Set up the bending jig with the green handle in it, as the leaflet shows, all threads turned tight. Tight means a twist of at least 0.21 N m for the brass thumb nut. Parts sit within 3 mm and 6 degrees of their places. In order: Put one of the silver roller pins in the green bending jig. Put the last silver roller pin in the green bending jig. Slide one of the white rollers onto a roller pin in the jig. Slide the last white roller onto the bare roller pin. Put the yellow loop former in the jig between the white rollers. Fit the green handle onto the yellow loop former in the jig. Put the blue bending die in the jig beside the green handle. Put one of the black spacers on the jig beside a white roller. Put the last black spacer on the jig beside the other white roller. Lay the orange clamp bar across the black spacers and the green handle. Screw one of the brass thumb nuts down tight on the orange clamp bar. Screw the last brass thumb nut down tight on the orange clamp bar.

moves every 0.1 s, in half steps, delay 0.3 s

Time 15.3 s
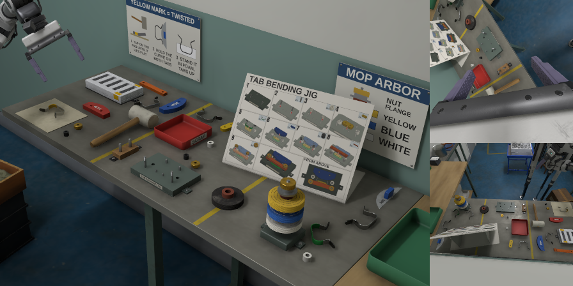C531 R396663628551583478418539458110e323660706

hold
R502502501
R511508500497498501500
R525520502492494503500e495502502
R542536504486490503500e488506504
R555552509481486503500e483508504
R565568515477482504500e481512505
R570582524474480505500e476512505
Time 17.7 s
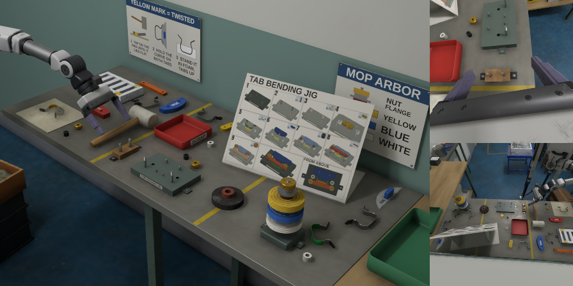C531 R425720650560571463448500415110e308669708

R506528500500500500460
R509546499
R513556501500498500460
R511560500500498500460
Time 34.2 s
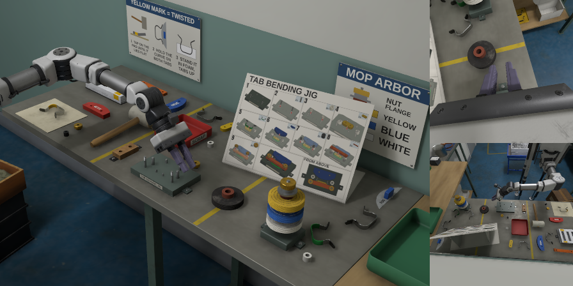C531 R490723591553571453433500426019e385678669

B495456495
B495455495
B495453494
B494453494
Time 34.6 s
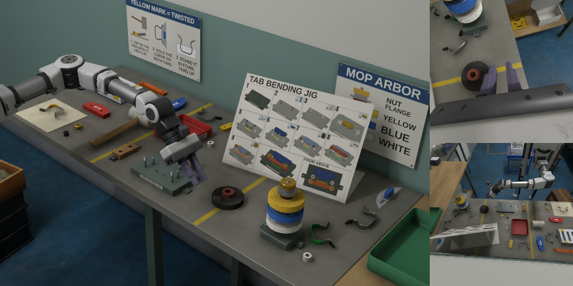C531 R499723574552571452432500427019e394678653

B494451494
B494451494
B495451494
B495452494
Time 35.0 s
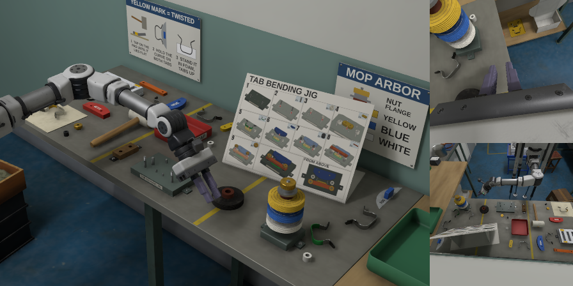C531 R509723554551571451431500428019e406678635

B495452494
B494452494
B494453495
B495455495
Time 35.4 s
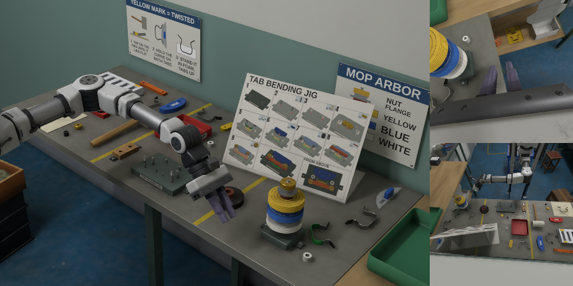C531 R519723533551571451430500429019e417678616

B495457495
B495459495
B495461495
B496464495
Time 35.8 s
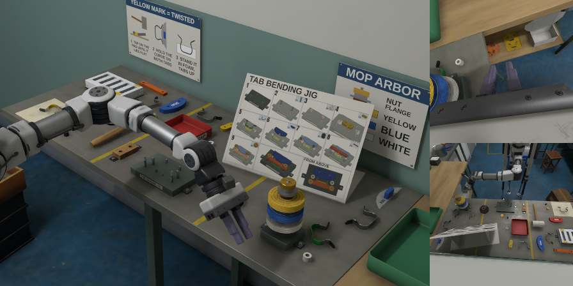C531 R528723514550571450429500430019e427678598

B496466496
B497469497
B497472497
B497476497
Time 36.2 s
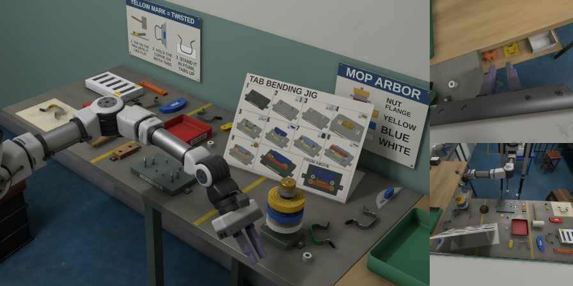C531 R535723498549571449428500431019e436678584

B498479497
B498482498
B499486498
B499490499
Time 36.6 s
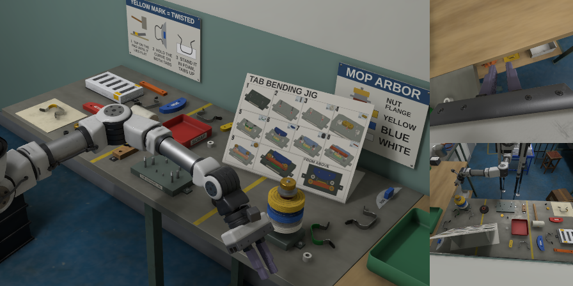C531 R539723487549571449427500431019e441678574

B499494499
hold
hold
hold
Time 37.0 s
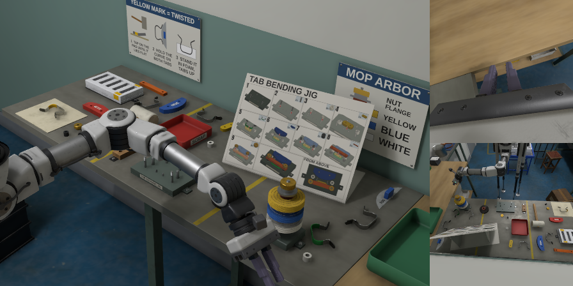C531 R542723482549571449427500432019e443678569

hold
hold
R502500501500498500523
R506504511500490500500
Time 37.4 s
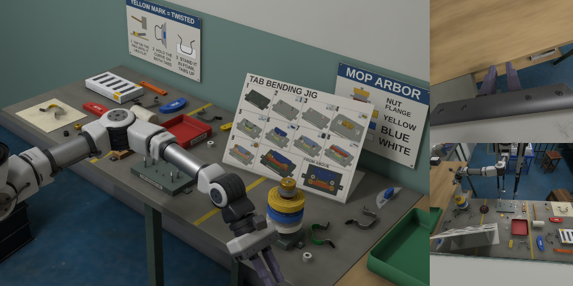C531 R542723482549571449427500432019e443678569

R513508520498480499500
R521510534498466499500
R527514545498454499500
R534518555499444497500
R537522563499438497500
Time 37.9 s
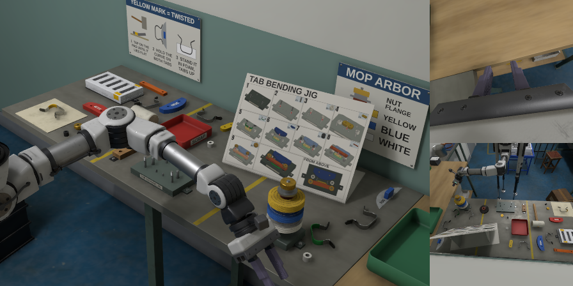C531 R544725486555570455437500423042e443675569

R538522565499436497500
R537520569499434497500
R535522568500432496500
R535522568500432496500
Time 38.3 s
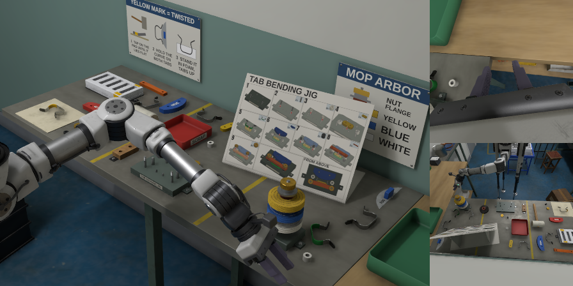C531 R551728498570569480472500404042e444670567

R533522567500432496500
R532522569502434496500
R529522568502434496500
R527524567502434496500
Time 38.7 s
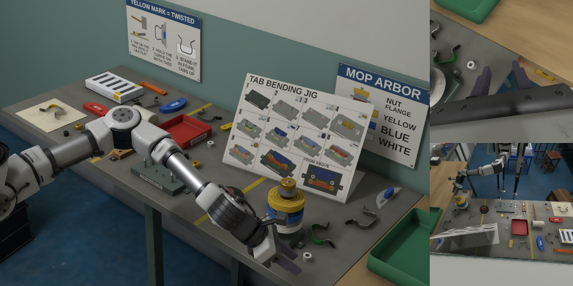C531 R558733511573567513518500402042e449674562

R524522559501438498500
R520522551503446499500
R515518538503458499500
R508516527503470499500
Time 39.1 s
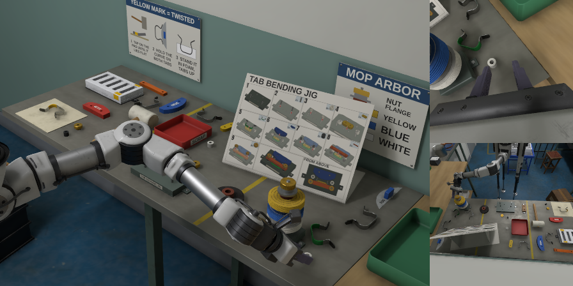C531 R563737525562565544559499419042e457680551

R505510515501484498500
hold
hold
hold
